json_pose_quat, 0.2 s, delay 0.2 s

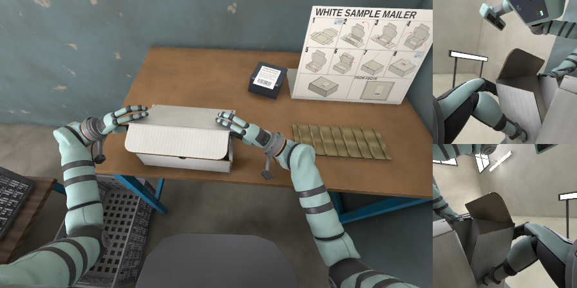R 443 -16 938, 53 79 -30, -12 42 90, 77, tips 13 -5 105, 18 84 105, 3 85 105. L 460 218 940, 42 -86 -30, 18 40 -90, 78, tips 13 6 105, 18 -85 106, 4 -85 106. Base. Head 2 50. Camera 142 3 1336, 53 2 -85, 3 -100 0
{"right": {"position": [0.443, -0.016, 0.938], "rotation": [0.266, 0.103, 0.798, 0.530], "gripper": 0.077, "thumb": [0.013, -0.005, 0.105], "index": [0.018, 0.084, 0.105], "middle": [0.003, 0.085, 0.105]}, "left": {"position": [0.460, 0.218, 0.940], "rotation": [0.229, -0.045, 0.805, -0.546], "gripper": 0.078, "thumb": [0.013, 0.006, 0.105], "index": [0.018, -0.085, 0.106], "middle": [0.004, -0.085, 0.106]}, "base": [0.000, 0.000, 0.000], "head": [0.030, 0.870]}

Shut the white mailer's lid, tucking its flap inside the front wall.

{"right": {"position": [0.444, -0.019, 0.939], "rotation": [0.265, 0.105, 0.802, 0.524], "gripper": 0.075, "thumb": [0.013, -0.004, 0.105], "middle": [0.003, 0.084, 0.105]}, "left": {"position": [0.460, 0.219, 0.939], "rotation": [0.231, -0.040, 0.806, -0.544], "gripper": 0.058, "thumb": [0.013, -0.008, 0.107], "index": [0.017, -0.077, 0.107], "middle": [0.004, -0.081, 0.106]}}
